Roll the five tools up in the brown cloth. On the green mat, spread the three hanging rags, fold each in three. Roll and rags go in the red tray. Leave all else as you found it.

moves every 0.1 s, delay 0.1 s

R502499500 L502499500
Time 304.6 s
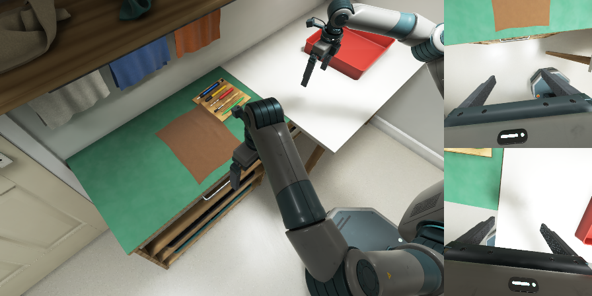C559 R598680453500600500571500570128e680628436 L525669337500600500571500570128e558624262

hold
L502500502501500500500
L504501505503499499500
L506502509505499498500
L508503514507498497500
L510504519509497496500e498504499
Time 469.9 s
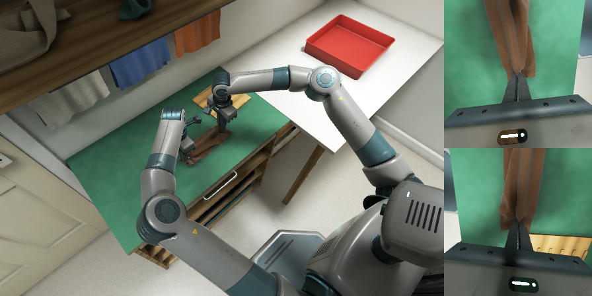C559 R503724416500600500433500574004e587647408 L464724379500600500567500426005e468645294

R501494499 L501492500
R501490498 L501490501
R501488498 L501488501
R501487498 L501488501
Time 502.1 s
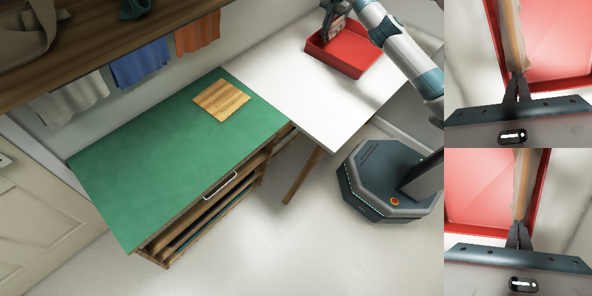C559 R675700596500600500430500571004e754643566 L638702560500600499570499429005e665646480

R499515499 L501515500
R499512498 L501513500
R499509498 L502510500
R499506498
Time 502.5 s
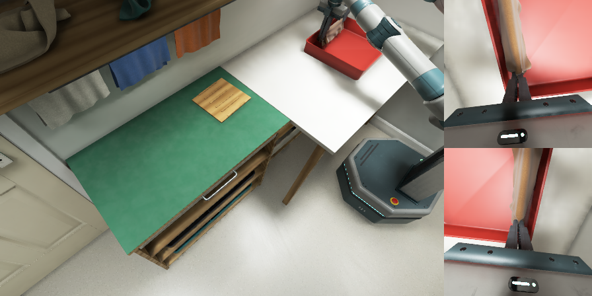C559 R674705596500600500430500571004e755645567 L638707561500600499570500429005e664648480

L502503499
hold
hold
hold
L502501499
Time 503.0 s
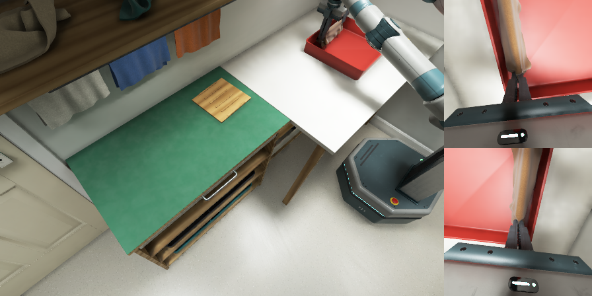C559 R674707597500600500430500571004e755646567 L638708561500600499570500429005e664648479

R500502497 L502502499
R500504497 L502504500
R499505498 L501505500
R499506498 L502506500
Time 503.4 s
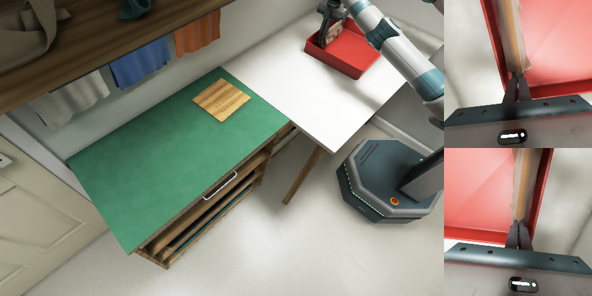C559 R674708596500600500430500571004e755647568 L638709561500600499570500429005e664649479

R499506498500499501500e497503499 L502506500
R500506497501499501500 L502506499502499501500
R500506497502499502500 L503506499502499502500
R501506496503500503500 L503505498504500503500
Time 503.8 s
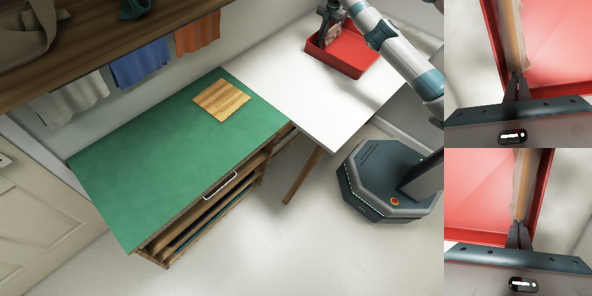C559 R674710597500600501429499571004e755647568 L638712561499600500570501429005e663650479

R501505496504500505500 L504504498505500504500
R502504496505500506500 L504503498506500505500
R502503495506500506500 L505503498507500505500
R502503495506500506500 L504503498507500505500e489490482
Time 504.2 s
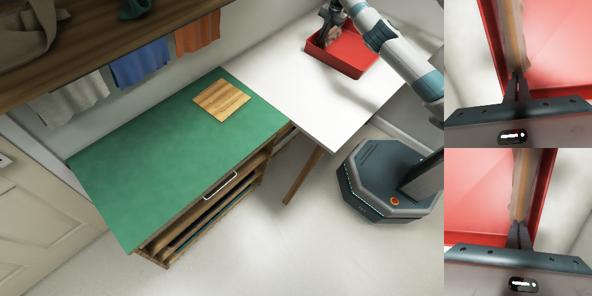C559 R674712596495600506430492571004e760645571 L638713560494600505570508429005e658646473

R502503495506500507500 L504503497507500505500e491489483
R502503495506499507500 L505503497507500505500
R502503495506499507500 L505502498507500506500
R502502495506499506500 L505502498507500506500
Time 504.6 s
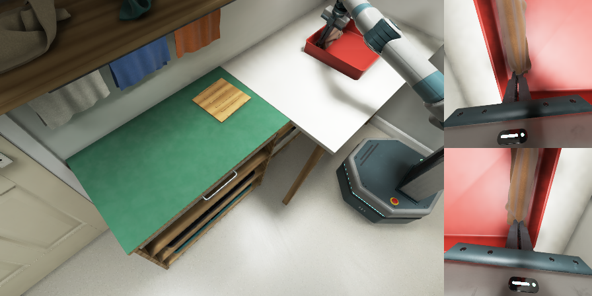C559 R675713595488598514431481570004e768642574 L639714560487598513570518431005e655642466

R502502495506500506500 L504502498507500506500
R502502495506500506500 L504502497507500505500
R502502495506500507500e512494503 L505502497507501505500
R502502495506499507500 L505501497507501505500
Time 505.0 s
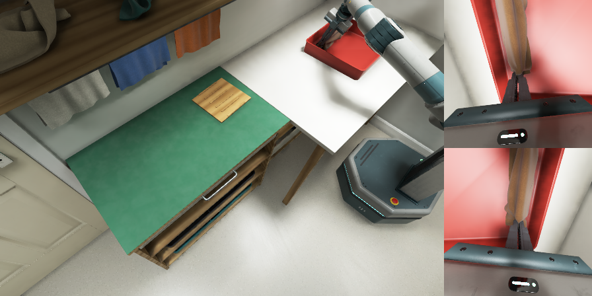C559 R676714594481596521432471568004e773640576 L640716559480596520568529432005e652638461

R502502495506499507500 L505501497507500506500
R502502495506500506500 L505501497507500506500
R502502495507500506500 L505502498507500506500
R502501494507500506500 L505501498507501505500
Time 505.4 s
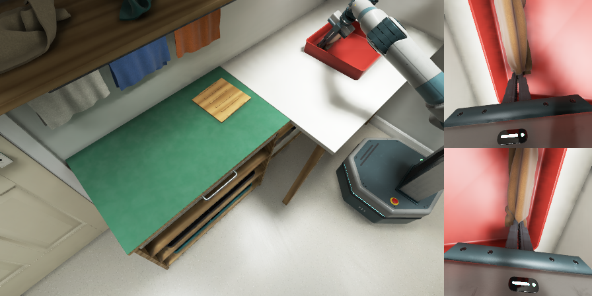C559 R677715593474592529435462566004e778637577 L641716558473592528565538435005e651635457

R503501494506499506500 L505501497507501505500
R503501494506499506500 L505501497507500506500e501492495
R502501495506499507500 L505501498507500506500e503491496
R502501494506500507500 L505501497507500506500
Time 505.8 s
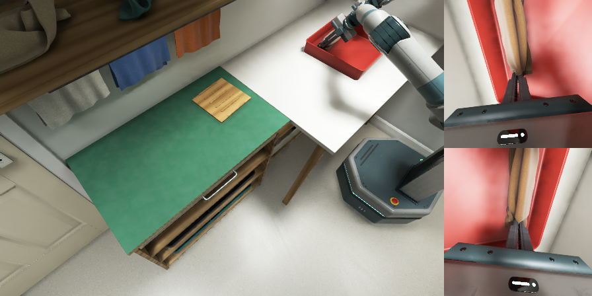C559 R678716592468588536438452562004e781635577 L642717557467588535562548438005e651632453

R502502494506500506500 L506501497507501505500
R502502494506499506500 L505501497507501505500
R502501494506499506500e503498500 L505501497507501505500e497501497
R503501494506499507500 L506501497507500506500e495506498
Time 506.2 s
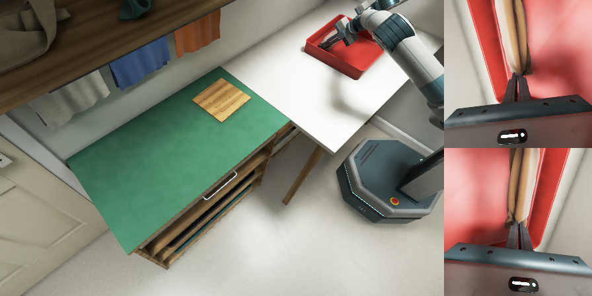C559 R679717591462583542441444558004e784634578 L643717556462583541559556442005e652629452

R503501494506499506500 L506501497507500506500e492510498
R502501494506500506500 L505501498506500505500e493510499
R501500495505500505500 L505501498506501505500
R501500495504499504500
